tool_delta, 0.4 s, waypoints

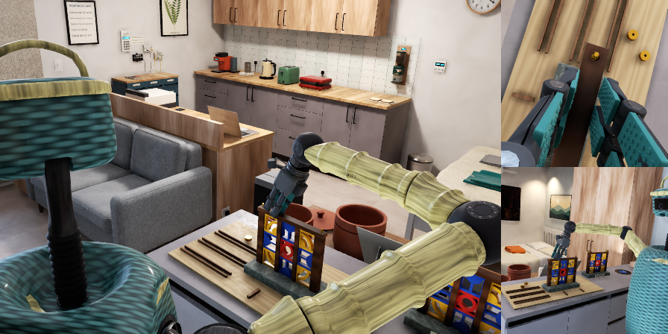R 95 569 1157, -32 91 28, 68 2 74, 23. Base. Camera 821, 1 36 93, 100 -4 0

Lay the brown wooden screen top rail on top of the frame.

R499499501499500500477 B500500500
